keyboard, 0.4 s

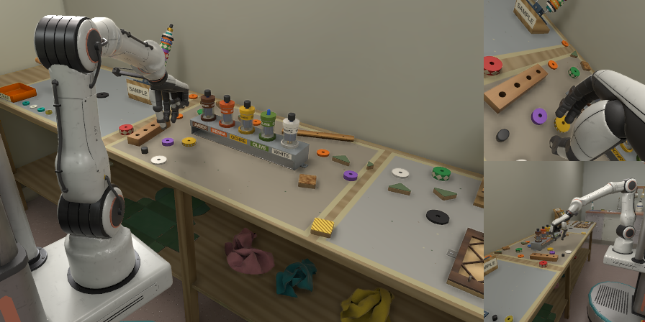R -254 596 1303, 1 100 0, 24 0 97, 35, tips 22 38 176, 34 94 178, 9 95 178, -14 57 94, -31 55 84. Base. Camera 1518, 0 50 86, 100 -1 0

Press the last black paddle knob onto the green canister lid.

> a70 f43 s11 e7 j1
